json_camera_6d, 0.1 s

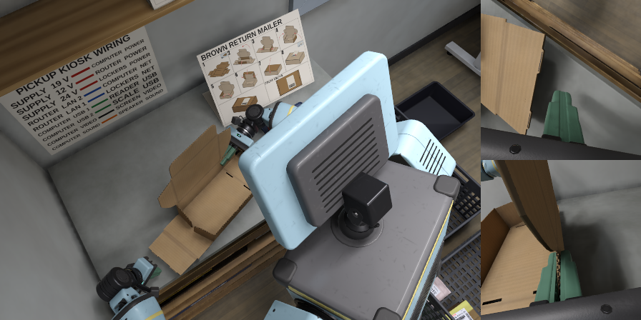R -65 5 1443, -60 78 -17, -78 -53 34, 3. L -264 352 1285, 35 9 93, -53 84 12, 0. Base. Camera 2134, -6 -47 -88
{"right": {"position": [-0.065, 0.005, 1.443], "rotation": [-0.175, -0.335, -0.926, -0.780, -0.527, 0.337], "gripper": 0.003}, "left": {"position": [-0.264, 0.352, 1.285], "rotation": [0.771, 0.536, -0.343, -0.529, 0.840, 0.123], "gripper": 0.000}, "base": [0.000, 0.000, 0.000]}

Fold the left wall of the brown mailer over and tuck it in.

{"right": {"position": [-0.065, 0.005, 1.443], "rotation": [-0.167, -0.336, -0.927, -0.780, -0.530, 0.333], "gripper": 0.000}, "left": {"position": [-0.262, 0.355, 1.292], "rotation": [0.772, 0.536, -0.343, -0.529, 0.840, 0.122], "gripper": 0.000}, "base": [0.000, 0.000, 0.000]}
